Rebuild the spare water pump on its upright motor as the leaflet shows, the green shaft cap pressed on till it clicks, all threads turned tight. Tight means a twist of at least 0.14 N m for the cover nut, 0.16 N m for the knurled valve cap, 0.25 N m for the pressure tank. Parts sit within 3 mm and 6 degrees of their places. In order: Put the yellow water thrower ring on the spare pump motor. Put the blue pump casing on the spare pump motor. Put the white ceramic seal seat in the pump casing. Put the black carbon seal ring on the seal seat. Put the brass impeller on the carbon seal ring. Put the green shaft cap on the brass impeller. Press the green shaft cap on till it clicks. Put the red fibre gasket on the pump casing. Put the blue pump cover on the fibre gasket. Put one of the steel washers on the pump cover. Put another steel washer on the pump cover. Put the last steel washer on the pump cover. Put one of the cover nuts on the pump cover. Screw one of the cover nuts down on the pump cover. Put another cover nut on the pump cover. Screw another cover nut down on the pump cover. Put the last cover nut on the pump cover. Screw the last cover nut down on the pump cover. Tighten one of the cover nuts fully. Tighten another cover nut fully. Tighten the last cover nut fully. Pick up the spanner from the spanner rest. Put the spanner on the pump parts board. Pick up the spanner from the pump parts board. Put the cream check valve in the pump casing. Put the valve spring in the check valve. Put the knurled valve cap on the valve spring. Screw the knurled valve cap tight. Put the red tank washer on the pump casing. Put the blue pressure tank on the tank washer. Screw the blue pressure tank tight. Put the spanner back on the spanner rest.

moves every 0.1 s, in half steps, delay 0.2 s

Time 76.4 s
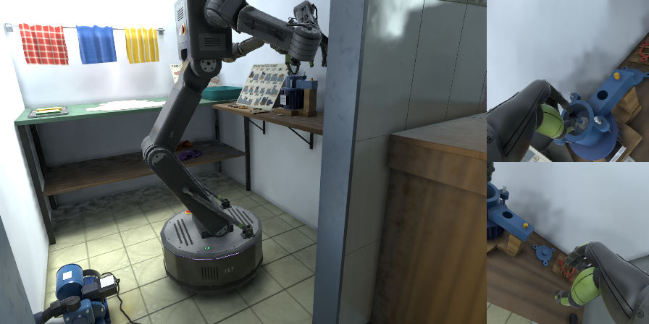C518 R579502582500600500586500550056t515511624i521582626m504583626r487583622l472585609e547485501 L566511654517598499403517482004t515469624i516444625m507456565r490457558l479459552e477484700

L494508500499500493500
hold
hold
hold
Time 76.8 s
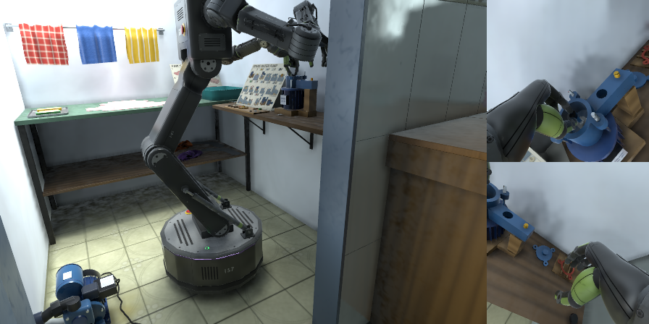C518 R579502582500600500586500550056t515511624i521582626m504583626r487583622l472585609e547485501 L566512654523597499404522482004t515469624i516444625m507456565r490457558l479459552e474486700

L499502499
L500506497
L500508497
L499506499
L497506500
